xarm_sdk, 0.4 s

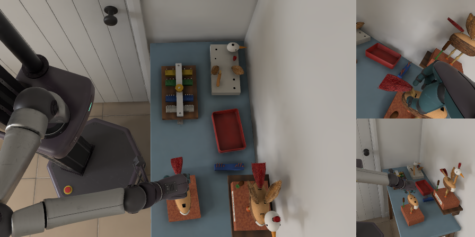R 514 -36 1004, 2 27 -96, 88 46 14, 15, tips 15 26 125, 15 67 126, 6 44 75, -10 40 66, -22 39 59. Base. Camera 569 -197 2178, -10 29 -95, 95 32 0
arm.set_servo_cartesian([513.9, -35.7, 1004.5, 171.5, -13.1, 119.6])
arm.set_gripper_position(130)
arm.move_thumb(14.9, 26.0, 124.8)
arm.move_index(15.0, 67.4, 125.7)
arm.move_middle(6.0, 43.9, 74.6)
arm.move_ring(-9.7, 40.1, 66.0)
arm.move_little(-21.6, 39.3, 58.9)
base.move(0.0, 0.0, 0.0)

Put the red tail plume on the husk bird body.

arm.set_servo_cartesian([512.6, -32.7, 1003.0, 171.5, -13.2, 119.6])
arm.move_thumb(14.8, 26.1, 124.8)
arm.move_index(15.4, 67.5, 125.8)
arm.move_middle(5.9, 43.8, 74.6)
arm.move_ring(-10.3, 40.3, 65.7)
arm.move_little(-21.5, 39.6, 58.4)
base.move(0.1, 0.0, 0.0)
